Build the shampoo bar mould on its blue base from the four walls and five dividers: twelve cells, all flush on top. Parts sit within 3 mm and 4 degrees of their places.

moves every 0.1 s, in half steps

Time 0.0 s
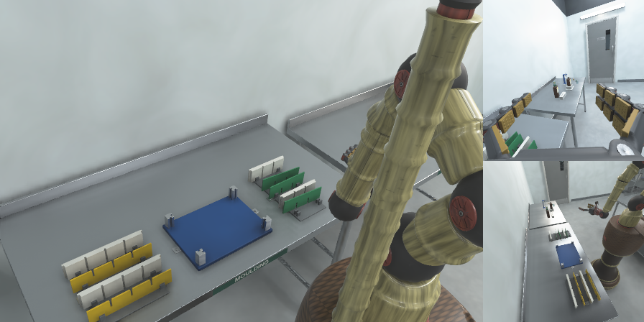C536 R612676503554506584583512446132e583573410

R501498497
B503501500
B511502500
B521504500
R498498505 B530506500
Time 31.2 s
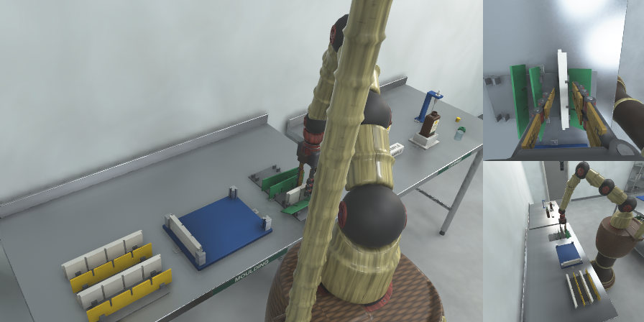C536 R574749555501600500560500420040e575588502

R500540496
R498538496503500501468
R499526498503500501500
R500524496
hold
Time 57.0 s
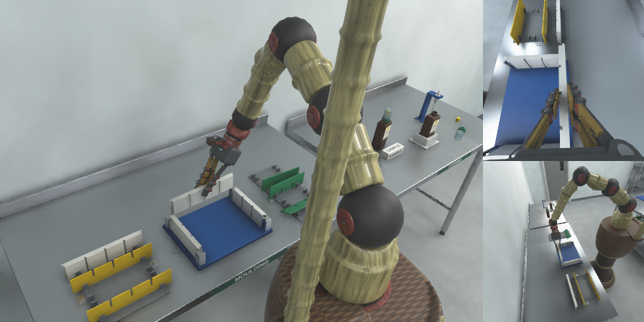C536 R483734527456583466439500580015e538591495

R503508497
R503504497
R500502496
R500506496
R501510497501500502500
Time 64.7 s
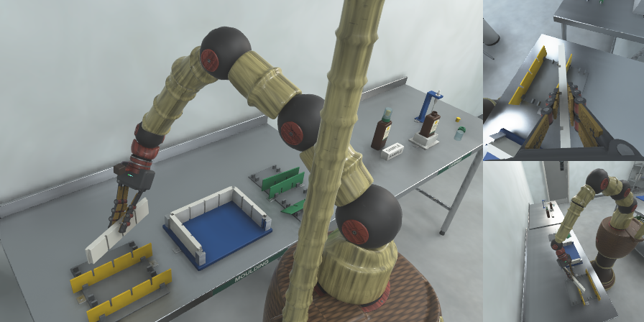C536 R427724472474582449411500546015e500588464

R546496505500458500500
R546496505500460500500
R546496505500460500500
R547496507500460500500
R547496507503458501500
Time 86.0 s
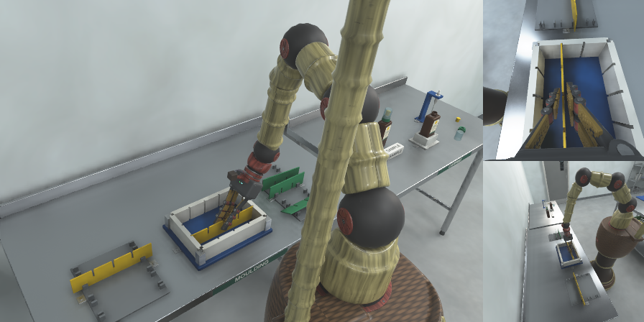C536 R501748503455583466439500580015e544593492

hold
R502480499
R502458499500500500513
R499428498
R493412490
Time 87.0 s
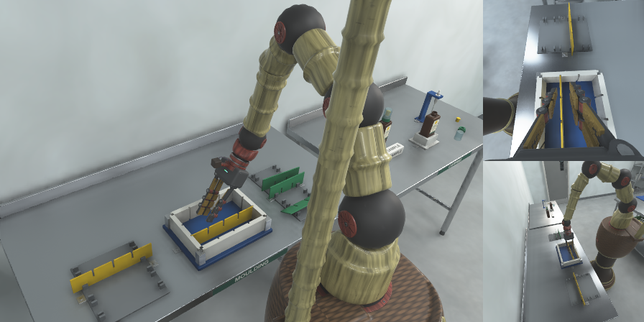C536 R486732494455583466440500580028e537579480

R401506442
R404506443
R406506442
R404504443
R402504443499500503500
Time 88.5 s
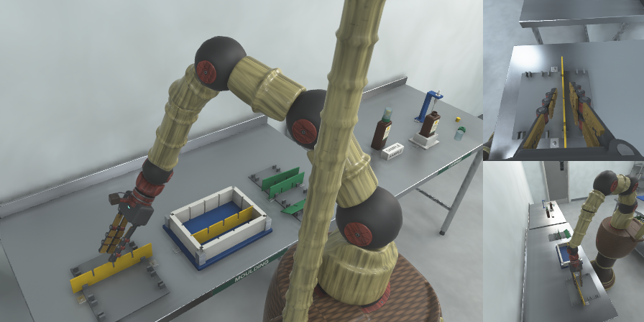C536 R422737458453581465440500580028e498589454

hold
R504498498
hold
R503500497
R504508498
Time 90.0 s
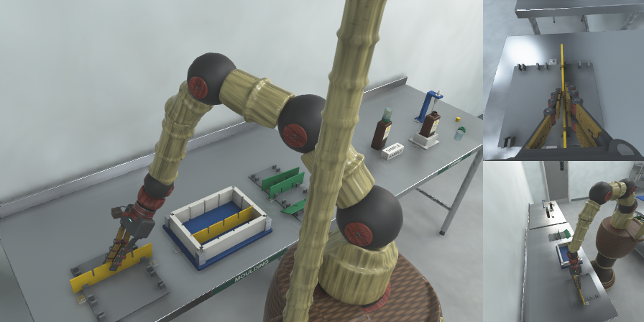C536 R422750458453581464439500579004e493600457

hold
hold
R504478498
R504456498
R503420501
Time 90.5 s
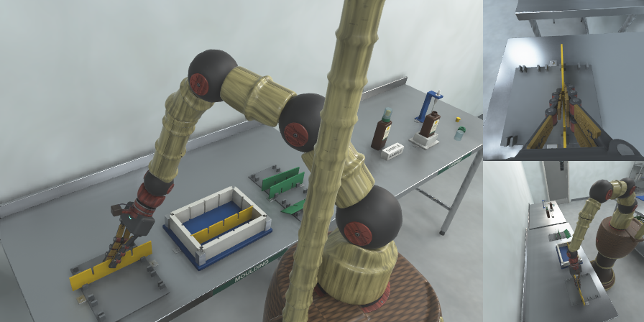C536 R422746458453581465439500580003e495596457

R507398501
R518396511
R537416523
R559450543
R578480561
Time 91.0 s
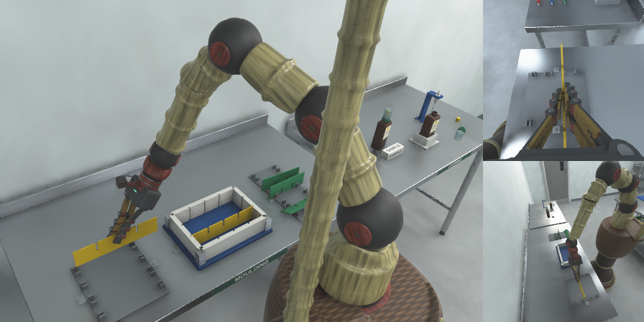C536 R429725463453581465439499580003e506579455

R590496569499500498500
R596498571
R597496568
R597496568
R595496569
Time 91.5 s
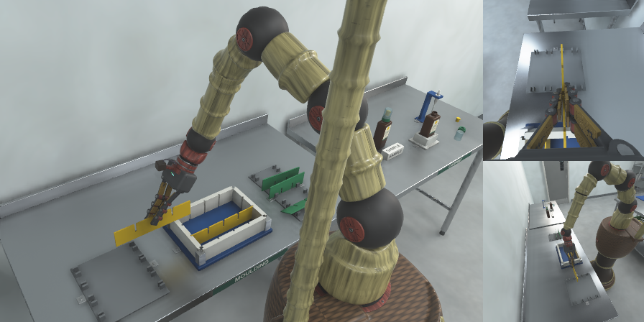C536 R452724482453581465440500580003e519577467

R596498571501500497500
R596498571503500497500
R596500571
R596500571
R595504569
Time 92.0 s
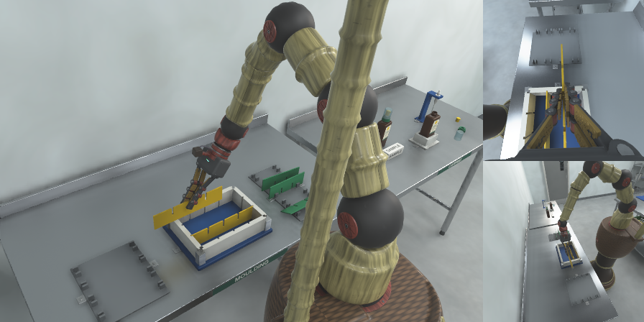C536 R476725501454582466440500580003e534577478

R587510566
R576520556501500497500
R553526540
R531524521
R514518507
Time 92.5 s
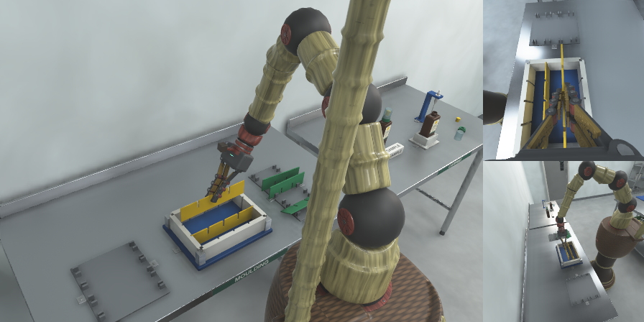C536 R493730514455582465440501580003e543583487

R504508500
hold
R501498497
hold
hold
hold
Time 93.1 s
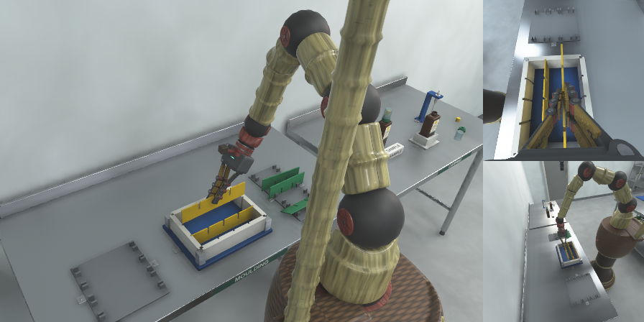C536 R493732514455583466440500580003e543584488

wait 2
R501498497
hold
R501502497
R501504497
R501504497
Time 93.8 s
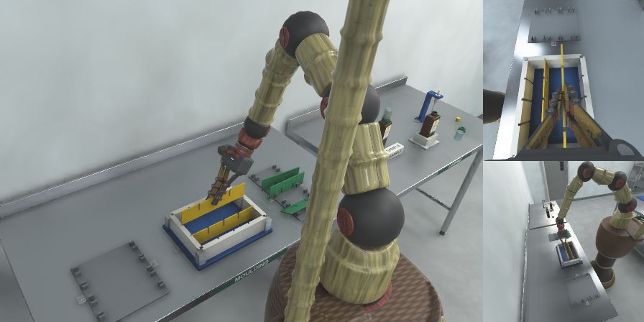C536 R493733514455583466440500580003e543585488

R502504499
R501504497
R500504496
R499506498
R502512499
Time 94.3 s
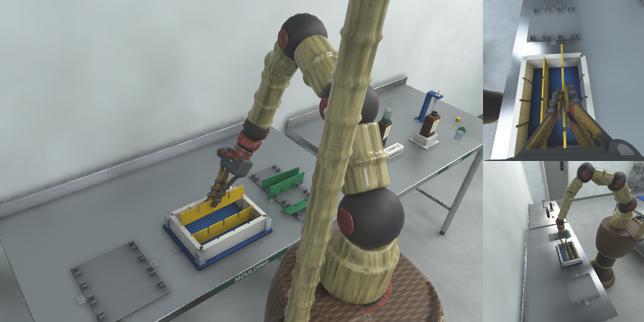C536 R492735514455583466440500580003e542586489

R504522498499500503500
R504532500
R504538500499500503500
R503536501499500503500
R504530498
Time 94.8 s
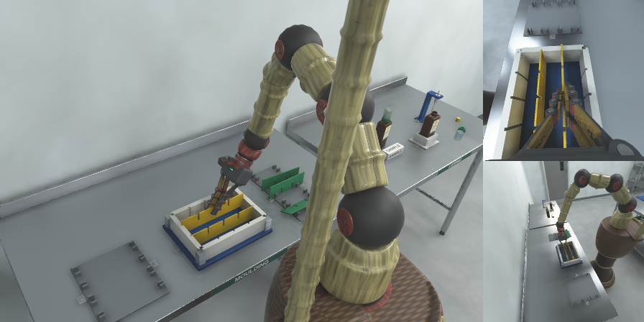C536 R493744514454581464439500579003e542594493

R504524498501500502500
R504516498
R501508497
R501502497
hold
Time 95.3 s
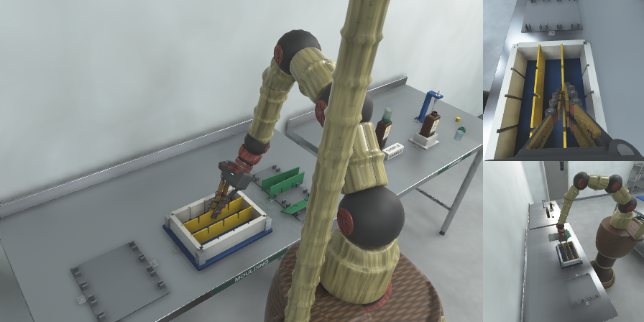C536 R493748514453581465439500580003e541598495

hold
R503500497500500500510
R503500497500500500509
hold
R501498497
hold
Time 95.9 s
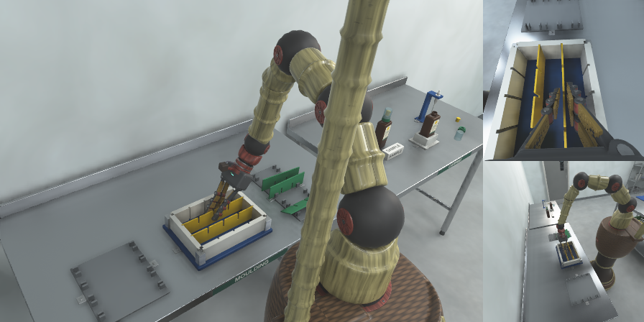C536 R493748514453581465439500580015e541598495

hold
hold
hold
R502478499
R504456498500500500508
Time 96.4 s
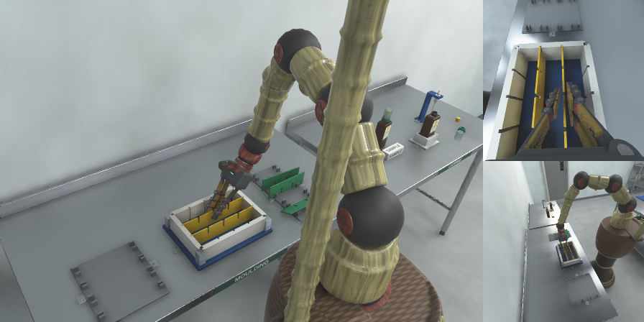C536 R493746514453581465439500580015e542597494

R505424502
R513410505501500497500
R532432523506500493500
R554468537508500488500
R577496553510500484500
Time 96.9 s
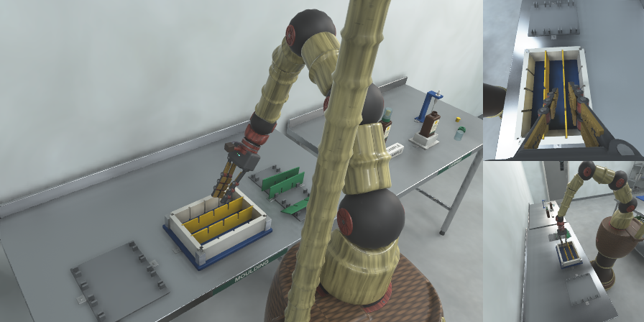C536 R501731519458585469440500580023e546584489

R591506564513498481500
R599508569515500480500
R601506568514500478500
R600506565516500477500
R598508566516500477500
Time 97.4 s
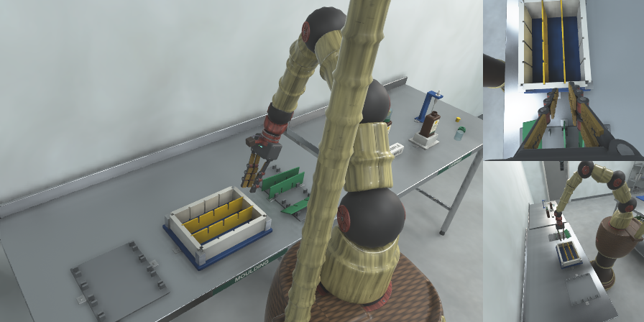C536 R526734537474595481440500580023e556583491

R599508567516500477500
R599508569516500477500
R599508567518500477500
R598508566516498477500
R588506559515498480500
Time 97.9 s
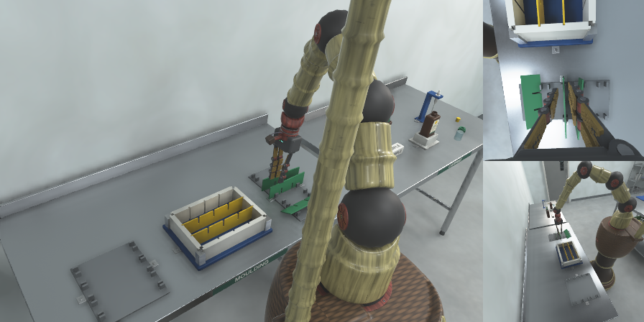C536 R551737556492599494440500580023e564585495

R574504552514500483500
R548502533509500487500
R524500515505500491500
R509498505
Re495500513
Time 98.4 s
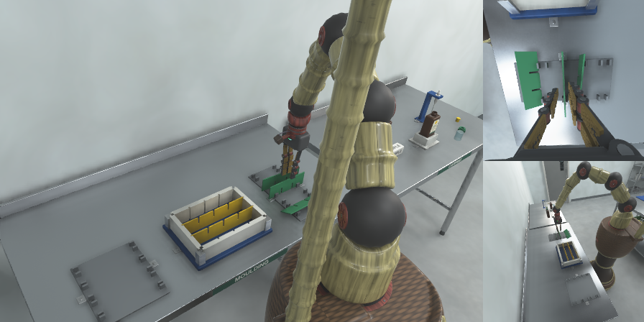C536 R560737562500600499440500580023e567587497

R501496497502500499500
hold
hold
R498496496
hold
R496496495
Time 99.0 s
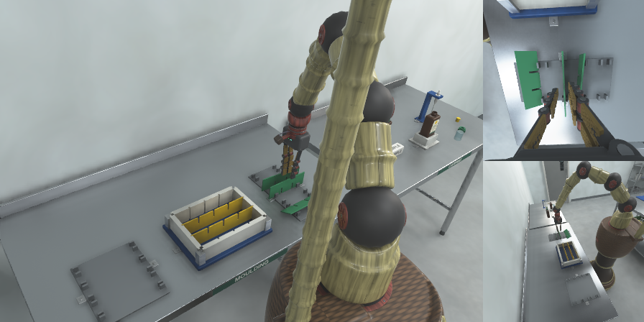C536 R560737562500600500440500580023e567586497

R496496495
hold
hold
hold
hold
hold
R498496496
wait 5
R501496497
hold
hold
hold
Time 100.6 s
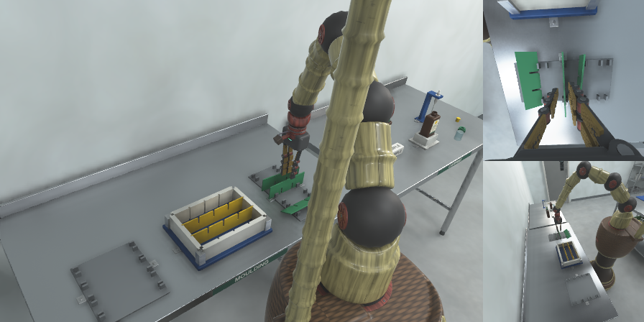C536 R560737562500600500440500580023e566586497

R499502498
R499508498
R499524498
R500536500502500499500
R499544498
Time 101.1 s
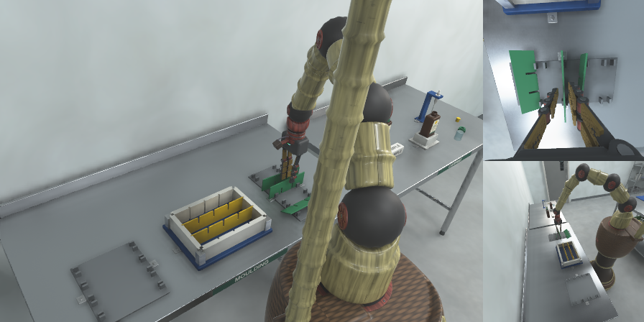C536 R560744563500600500440500580023e566590499

R499542498502500499477
R498528496
R498514496
R499502498
hold
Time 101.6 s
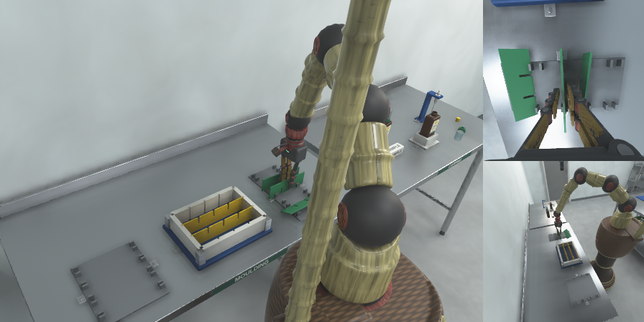C536 R560750563500600500440500580014e566595502

hold
hold
hold
hold
R498482496
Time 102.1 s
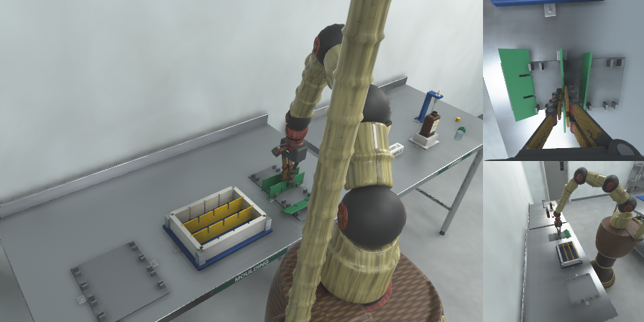C536 R560750563500600500440500580003e566595502

R498464496
R499430498
R498406496500498500500
R493394494500494500500
R487408486498490501500
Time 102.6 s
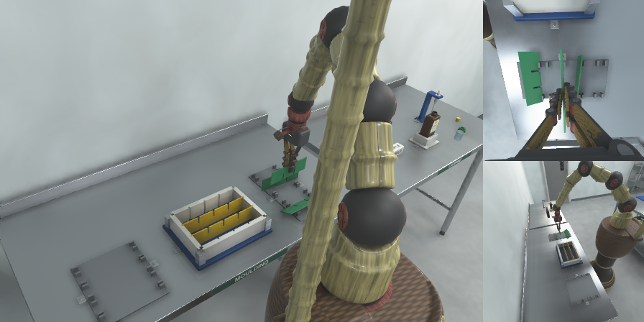C536 R559730562500600501438499578003e566582494

R477440478498480501500
R464472470499470498500
R457492463499464498500
R455496459500462500500
R455496459500460500500
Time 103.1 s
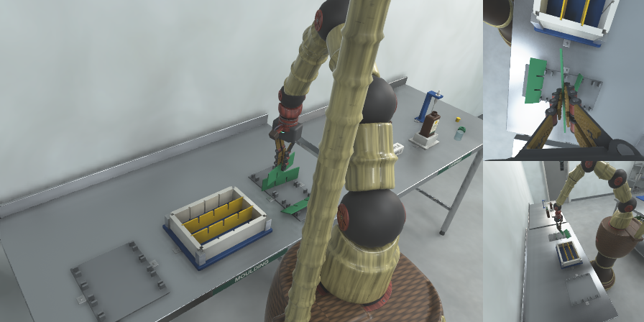C536 R550725553501600501418500557003e561575488

R457496458502460499500
R455496459502462499500
R457496458501462502500
R455496459500462500500
R456496461500460500500
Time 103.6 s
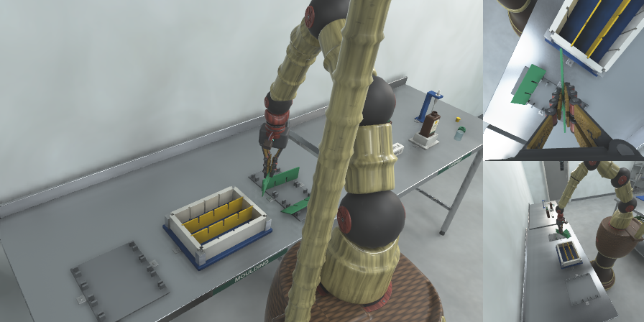C536 R538725543501600502403500525003e555571482

R456498461500460500500
R456496461501462502500
R457498458501462502500
R458496460501462502500
R458496460500460500500
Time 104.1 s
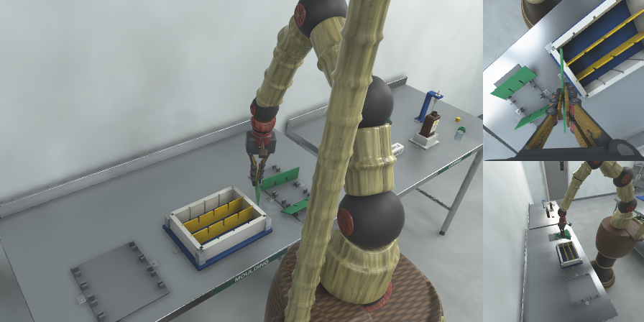C536 R526725533500600503401500490003e548568477

R458496460500460500500
R458496460500462500500
R458498460501462502500
R459500462501462502500
R460504461501462502500
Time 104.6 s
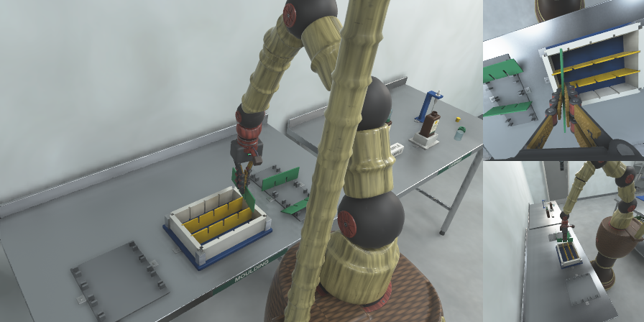C536 R514725523499600504410501456003e541567472

R464512464501466502500
R470520472501472502500
R483524481498482501500
R493522490498490501500
R500514496
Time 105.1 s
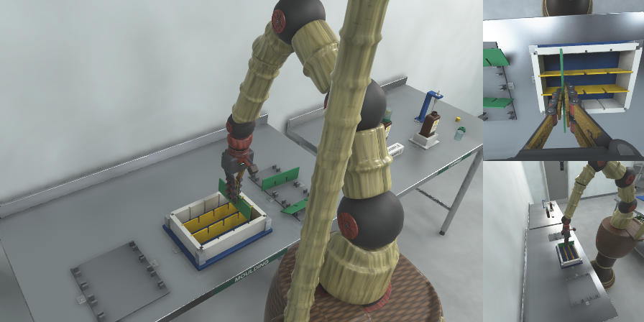C536 R508731517498600503420500440003e536570471

R504506498
hold
hold
hold
hold
R502498499
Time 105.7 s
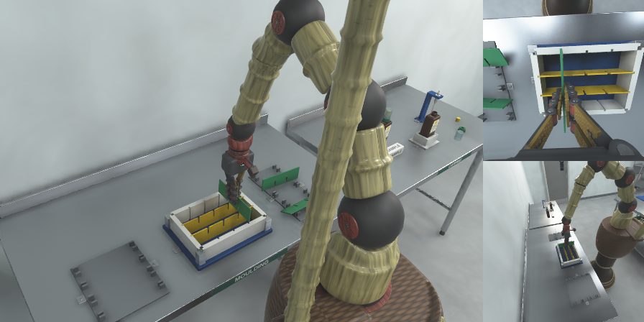C536 R508732517497600503420500440003e536571472

hold
R504498500
hold
hold
hold
hold
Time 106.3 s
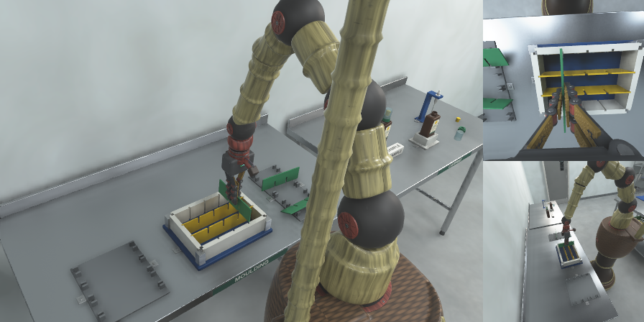C536 R509732517497600503420500440003e536571472

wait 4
R504496500
hold
R504496498
hold
hold
R502498499
R500498500
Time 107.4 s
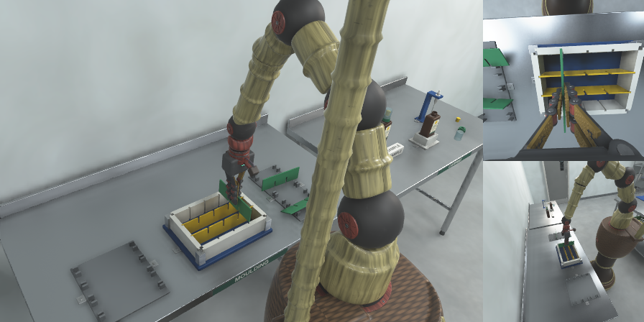C536 R509732518497600503420500440003e536571472

R500500500
R502502499
R504506498
R504506498
R503504497
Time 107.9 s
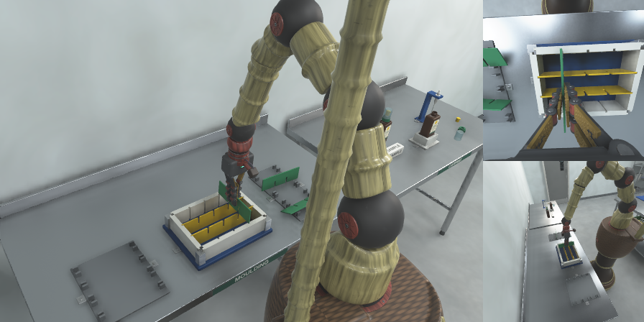C536 R509734518498600503420500440003e535572473

R505502496
R505506496
R504512498
R503520501497500499500
R501526502497500497500
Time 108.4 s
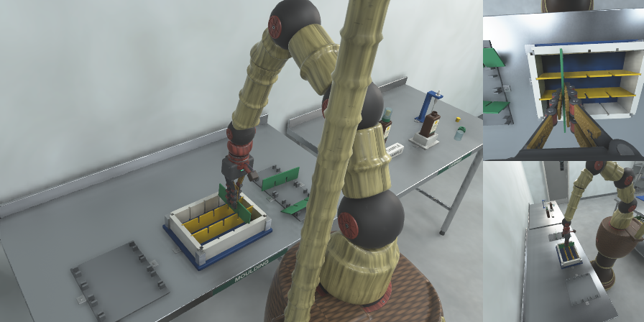C536 R509737517498600503420500440003e534574475

R501526502497500497500
R502524499
R502522499
R505526496500500500500
R504524498
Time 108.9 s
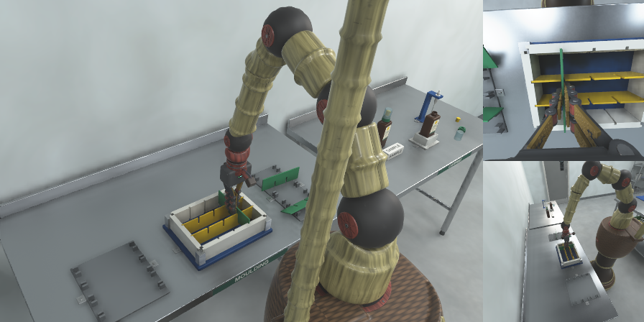C536 R508745518499600501420500440003e532581479

R504518498
R502512499
R502506499
hold
hold
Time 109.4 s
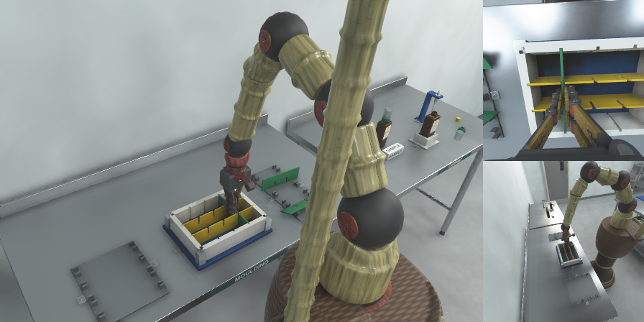C536 R508748518500600501420500440003e531584480

R504498498500500500510
R504498498500500500509
hold
hold
hold
hold
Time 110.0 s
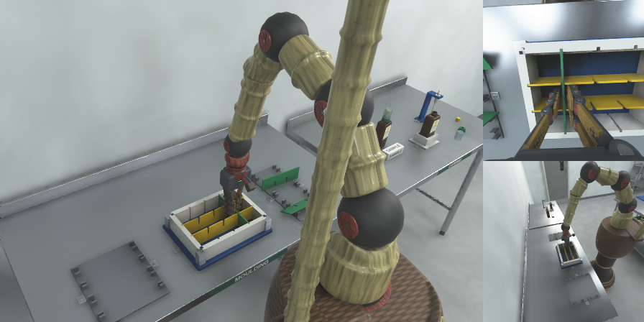C536 R508748518500600501420500440015e531584480

hold
R502496499
hold
hold
R502494499
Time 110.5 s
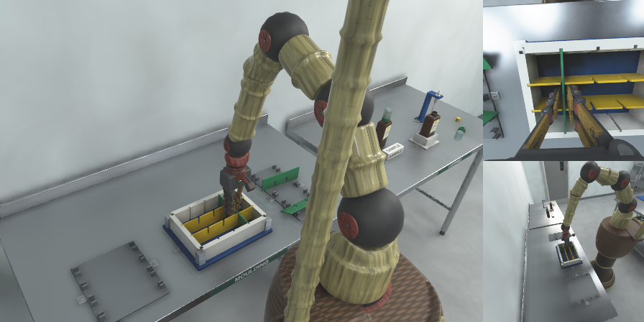C536 R508748518500600501420500440015e531584480

R502480499
R503460501500500500513
R505428502
R508412503500496500500
R514428511501488502500
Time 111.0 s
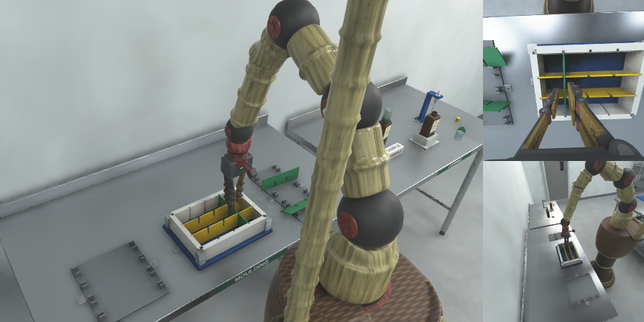C536 R509734518499600501422500438024e534574475

R523462522498480501500
R532490536498472501500
R539502546498466501500
R544504548500464500500
R546502547500462500500
